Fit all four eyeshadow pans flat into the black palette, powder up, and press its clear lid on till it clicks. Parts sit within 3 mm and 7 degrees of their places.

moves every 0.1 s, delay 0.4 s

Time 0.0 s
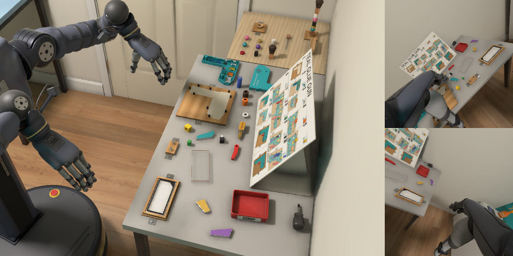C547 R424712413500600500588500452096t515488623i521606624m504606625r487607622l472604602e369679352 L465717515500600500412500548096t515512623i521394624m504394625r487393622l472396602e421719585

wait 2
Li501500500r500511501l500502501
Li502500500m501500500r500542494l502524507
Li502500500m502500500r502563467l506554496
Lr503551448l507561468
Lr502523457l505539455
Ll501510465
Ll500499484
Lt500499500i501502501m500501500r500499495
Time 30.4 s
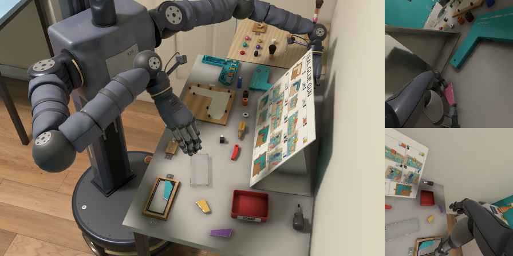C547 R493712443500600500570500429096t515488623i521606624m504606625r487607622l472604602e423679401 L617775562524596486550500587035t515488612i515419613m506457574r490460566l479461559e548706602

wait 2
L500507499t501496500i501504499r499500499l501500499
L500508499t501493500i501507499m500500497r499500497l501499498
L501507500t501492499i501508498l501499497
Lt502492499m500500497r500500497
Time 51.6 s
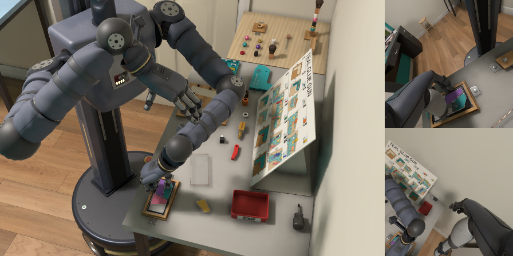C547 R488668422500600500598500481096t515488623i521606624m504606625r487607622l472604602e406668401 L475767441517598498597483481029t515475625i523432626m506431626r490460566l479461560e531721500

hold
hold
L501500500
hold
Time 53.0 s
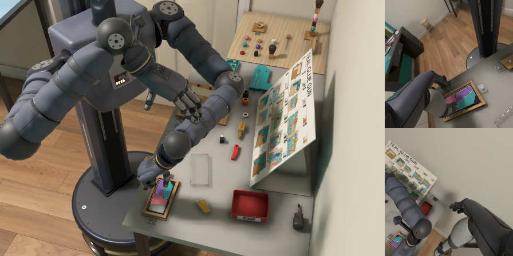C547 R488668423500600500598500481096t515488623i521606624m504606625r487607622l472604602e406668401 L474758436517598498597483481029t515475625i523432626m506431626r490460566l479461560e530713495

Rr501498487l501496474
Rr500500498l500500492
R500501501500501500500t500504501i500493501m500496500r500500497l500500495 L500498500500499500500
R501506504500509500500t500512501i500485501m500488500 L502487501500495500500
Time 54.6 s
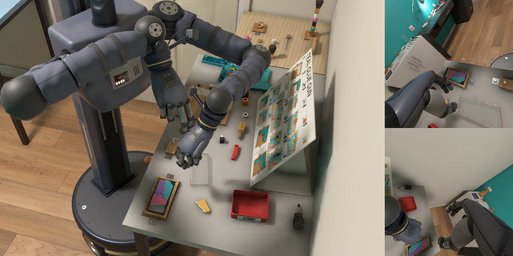C547 R491687434500600500539500408062t515509624i524586626m506586625r490540565l479539559e414645413 L503745451507600506575490566029t515475625i523432626m506431626r490460566l479461560e556711530

R507532503500540500500e540511514 L535495519497466500500
R508534502500540500500e538518509 L525502513498473500500
R508534501500540500500e534522506 L515507508499482500500
R508534499500540500500e530527500 L507506503500491500500
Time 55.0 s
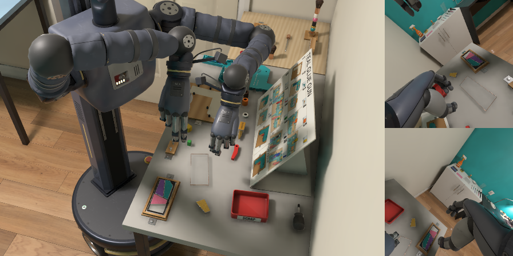C547 R494700438499600500480500402061t515509624i524585626m506585625r490540566l479540559e428634429 L523742462501600503525496597029t515475625i523432626m506431626r490460566l479461560e561708555

R508533497500540500500e525531494
R508532496500539500500
R508531494500539499500
R508530493499540499500
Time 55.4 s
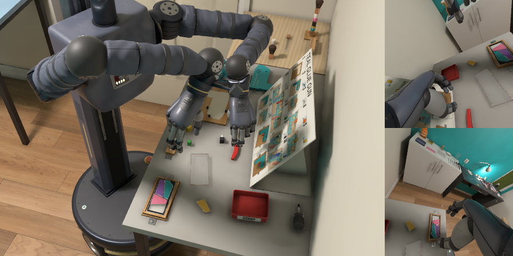C547 R497714439499600500428500430061t515509624i524585626m506585625r490540566l479540559e445640434 L534742468500600500485500599029t515475625i523432626m506431626r490460566l479461560e561707566

R509530491500540500500
R509529489500540500500e504535482 L499500500
R509528487500540500500e498539477
R508528485500539499500e493536477
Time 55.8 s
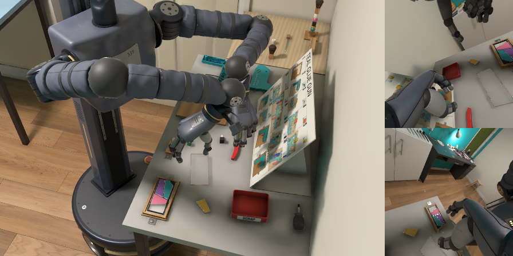C547 R501728438500600500402500482061t515509624i524585626m506585625r490540566l479540559e454653431 L535742468500600500482500598029t515475625i523432626m506431626r490460566l479461560e561707566

R508528485500539499500e491533479
R508526486500538500500e490529482
R507524488500534500500e488524484
R505522492500527500500e489519487
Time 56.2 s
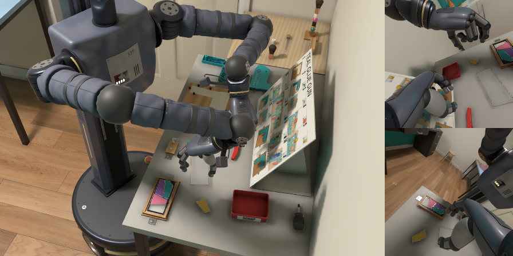C547 R505740433499600500409499541061t515509624i524585626m506585625r490540566l479540559e456668424 L535742468500600500482500598029t515475625i523432626m506431626r490460566l479461560e561707566

R503518495499519499500e488516488
R501511498499510499500
hold
hold
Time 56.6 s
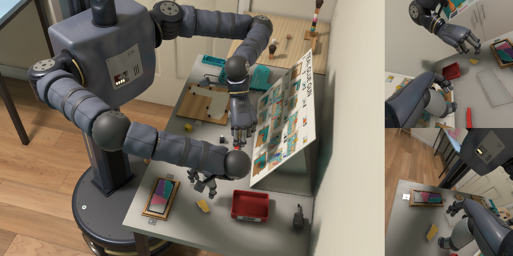C547 R508752427499600501444499583061t515509624i524585626m506585625r490540566l479540559e452681417 L535743468500600500482500598029t515475625i523432626m506431626r490460566l479461560e561707566

R500499500
hold
hold
R500511501t500503500i500499500m500499500
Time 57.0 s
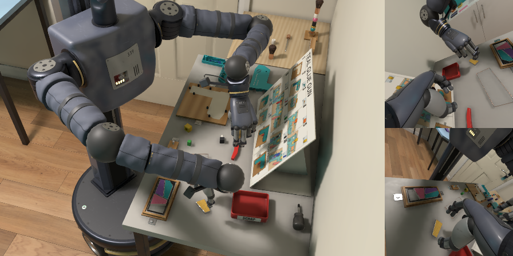C547 R509757426500600500460500592061t515509624i524585626m506585625r490540566l479540559e449686413 L535742468500600500482500598029t515475625i523432626m506431626r490460566l479461560e561707566

R500523501500499500500t500504500m500498500r500500498l500500499
R500528501t500503500m500499500r500500499l500499500
R500526500t500503500i500498500m500498500r500500498l500500499
R500521500t500499500i500499500m500499500r500500501l501500501
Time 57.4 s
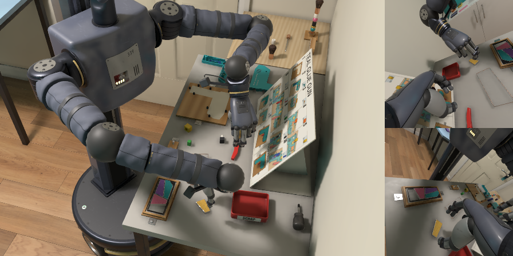C547 R509757426500600500459500591061t515509624i524585626m506585625r490540566l479540559e449685413 L535743468500600500482500598029t515475625i523432626m506431626r490460566l479461560e561707566

R500515500
R500510501
R500506500
hold
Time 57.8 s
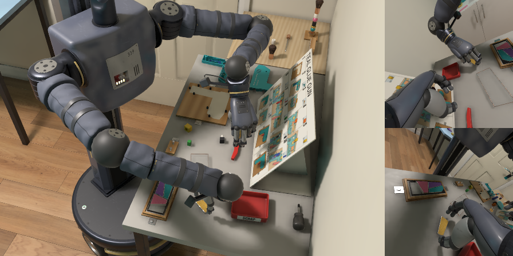C547 R509768426500600500459500591056t515512624i524583626m506583625r490540565l478539559e451692414 L535743468500600500482500598029t515475625i523432626m506431626r490460566l479461560e561707566

hold
hold
hold
R500501500t500504500i500496500m500496500
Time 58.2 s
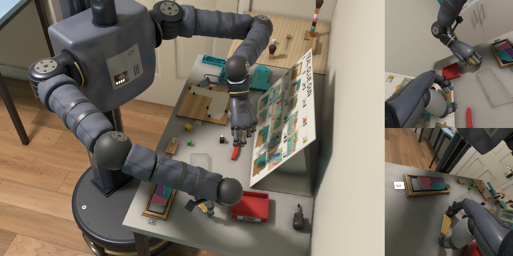C547 R509772426500600500459500591057t515511624i524583626m506583625r490540566l479539560e452695415 L535743468500600500482500598029t515475625i523432626m506431626r490460566l479461560e561707566

R500502500t500505500i500495500m500495500
Rt500505500
R500501500t500504500i500495500m500495500
Rt500504500i500495500m500495500
R500501499t500504500i500495500m500495500
Rt500499500i500494500m501500500
Rt499500500i500499500m500499500
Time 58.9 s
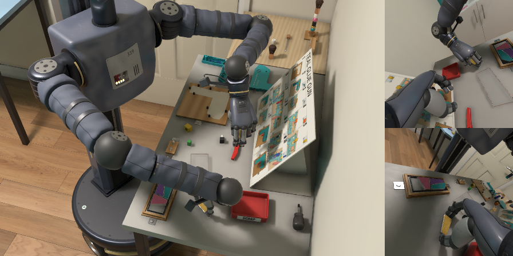C547 R509772426500600500459500591049t515515624i524580626m506579625r490540566l479539560e452695415 L535742468500600500482500598029t515475625i523432626m506431626r490460566l479461560e561707566

Rt500505499i499497499m500498499r500500499l500500499
Rt501511499i499496499m500495499r500500497l500500498
Rt501513498i499494499m500494498l500500497
Rr500500497
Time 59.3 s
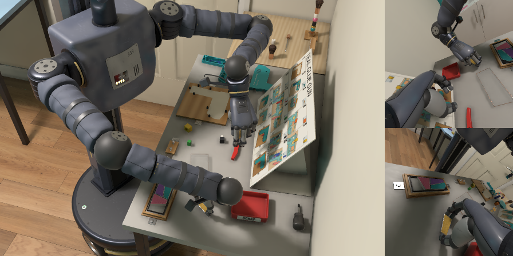C547 R509772426500600500459500591046t515516624i524576626m506576625r490540566l479539560e452695415 L535742468500600500482500598029t515475625i523432626m506431626r490460566l479461560e561707566

R500498500500499500500t501510499m500495499r500500497l501500498
R500486500500496500500t501507499i500495499m500496499r500500497l501501498
R500471500500491500500t500506500i500496500m500497500r500500497l500500498
R499459499500479500500t500505500i500497500l500500498
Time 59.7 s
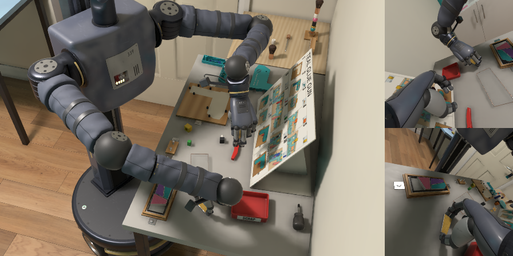C547 R509772426500600500459500591043t515518624i524576625m506575625r490540563l479539557e452695415 L535742468500600500482500598029t515475625i523432626m506431626r490460566l479461560e561707566

R498455497500468500500t500504500i500498500m500498500r499501499l500501499
R495465491500461500500l500501500
R492479485500459500500t500503500r500501501l500500501
R489490480500459501500i500499500r500500502l500499502e504486507
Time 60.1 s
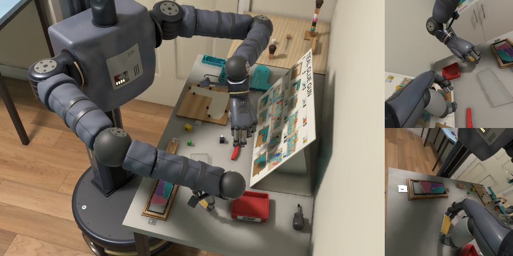C547 R509764426500600500449500586044t515517625i524576625m506575625r491540560l479540555e452692415 L535743468500600500482500598029t515475625i523432626m506431626r490460566l479461560e561707566

R487495477500459501500m500499500r500500502
R486498479500459500500r500500502
R486500482500459500500l501500501
R485500486499459500500r500500501
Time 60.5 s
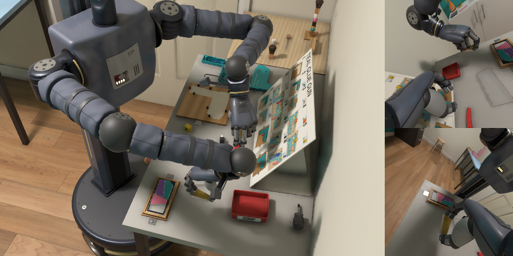C547 R506751421500600500411500545044t515516625i524576626m506575625r490541560l478540555e456684419 L535743468500600500482500598029t515475625i523432626m506431626r490460566l479461560e561707566

R486500489500459500500t501503499
R486500492500459500500r500500501l500500501
R485500494500459500500e478479491
R485500496500460500500
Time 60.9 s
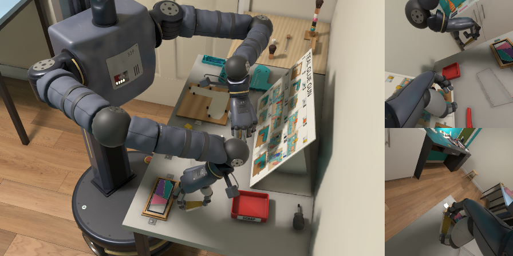C547 R501751414500600501400500494045t515516625i524576626m507575626r490541562l479540556e453677418 L535743468500600500482500598029t515475625i523432626m506431626r490460566l479461560e561707566

R485499498500460500500
R485499500500459500500
R484500502500459500500
R484500505500460500500e461497484
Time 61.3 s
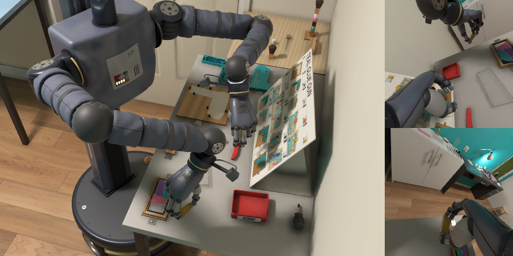C547 R495751410500600500422500437045t516516624i524576626m507575626r490541563l479540557e444669414 L535743468500600500482500598029t515475625i523432626m506431626r490460566l479461560e561707566

R484500507500460500500e457503483
R484500509500459500500e452511482
R484500511500459500500e448515483
R484500514500460500500e447520486
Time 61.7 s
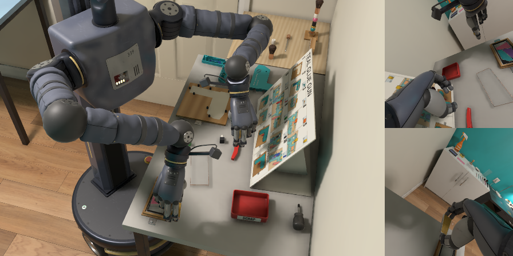C547 R488751410500600500479500402045t516516624i524576626m507575626r490541563l479540557e431663409 L535742468500600500482500598029t515475625i523432626m506431626r490460566l479461560e561707566

R483501517500460500500e445519490
R484504517500459499500e444524494
R486507515500459499500e447527498
R489517511500461500500e456529500
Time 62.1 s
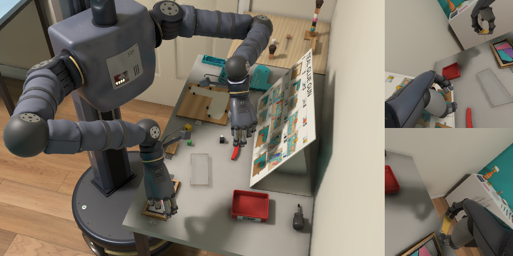C547 R481751414500600500539500408045t516516624i524576626m507575626r490541563l479540557e411666402 L535742468500600500482500598029t515475625i523432626m506431626r490460566l479461560e561707566

R493525507500465500500e469528501
R497530503501475500500e483525500
R499529500501485500500e493519499
R500519500e499513499
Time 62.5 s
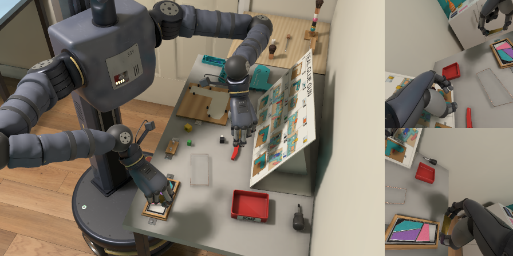C547 R475753421500600500584500446045t516516624i524576626m507575626r490541563l479540557e388676399 L535742468500600500482500598029t515475625i523432626m506431626r490460566l479461560e561707566

hold
R500500500500500500500
hold
Rt499502500
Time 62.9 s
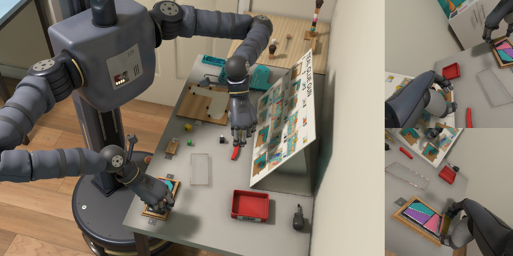C547 R473765422500600500597500476045t516516624i524576626m507575626r490541563l479540557e380686399 L535743468500600500482500598029t515475625i523432626m506431626r490460566l479461560e561707566

hold
hold
R500502500499500500500
R500505499497499501500
R500506499
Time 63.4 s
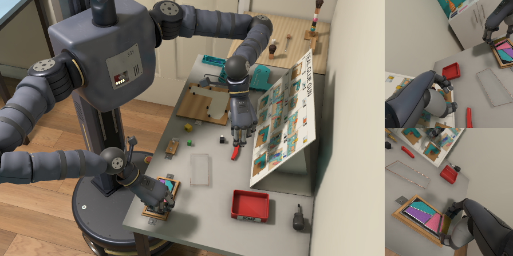C547 R473765422500600500597500476045t516516624i524576626m507575626r490541563l479540557e380688399 L535742468500600500482500598029t515475625i523432626m506431626r490460566l479461560e561707566

R500506500
R500504503
R501502505
R501501504
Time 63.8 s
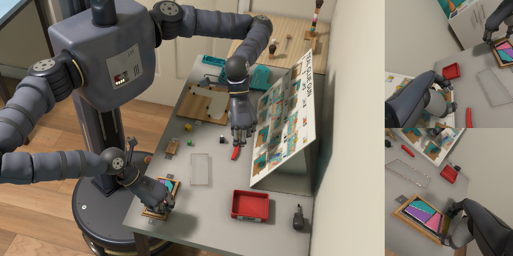C547 R473766422499600499597500477045t515516624i524576626m507575626r490541563l479540557e381688399 L535742468500600500482500598029t515475625i523432626m506431626r490460566l479461560e561707566

hold
Rt501503500m500498499
hold
hold
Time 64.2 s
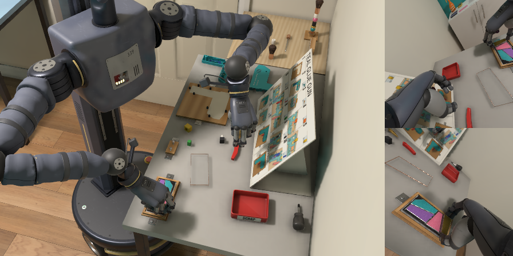C547 R474768423499600498597500477045t515516624i524576626m507575626r490541563l479540557e382689398 L535743468500600500482500598029t515475625i523432626m506431626r490460566l479461560e561707566

Rt500501500i500499500m500499500
Rt499500500i500499500m500500501
Rt499498500i500502500m500502500
Rt500497500i500503500m500503500
